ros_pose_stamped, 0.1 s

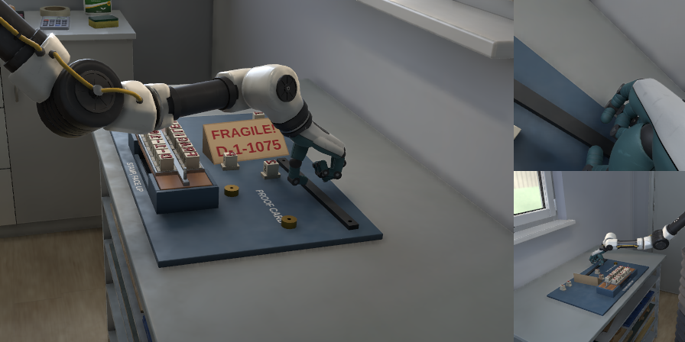R 524 -558 27, 0 0 -100, 82 -58 0, 17, tips 17 25 106, 17 69 108, 6 43 75, -10 40 66, -22 39 59. Base. Camera -491 -1035 548, 79 46 -41, 53 -85 5
pose: {position: {x: 0.5241, y: -0.5580, z: 0.0272}, orientation: {x: -0.888, y: -0.459, z: -0.001, w: 0.000}}
gripper: {position: 0.0166}
thumb: {thumb_x: 0.0170, thumb_y: 0.0246, thumb_z: 0.1062}
index: {index_x: 0.0171, index_y: 0.0693, index_z: 0.1076}
middle: {middle_x: 0.0064, middle_y: 0.0432, middle_z: 0.0746}
ring: {ring_x: -0.0104, ring_y: 0.0401, ring_z: 0.0661}
little: {little_x: -0.0216, little_y: 0.0392, little_z: 0.0592}
base: {forward: 0.0000, left: 0.0000, turn_left: 0.000}

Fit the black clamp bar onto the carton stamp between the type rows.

pose: {position: {x: 0.5243, y: -0.5586, z: 0.0109}, orientation: {x: -0.888, y: -0.459, z: -0.001, w: 0.000}}
thumb: {thumb_x: 0.0177, thumb_y: 0.0244, thumb_z: 0.1062}
index: {index_x: 0.0170, index_y: 0.0700, index_z: 0.1073}
middle: {middle_x: 0.0064, middle_y: 0.0432, middle_z: 0.0747}
ring: {ring_x: -0.0105, ring_y: 0.0402, ring_z: 0.0663}
little: {little_x: -0.0213, little_y: 0.0391, little_z: 0.0590}
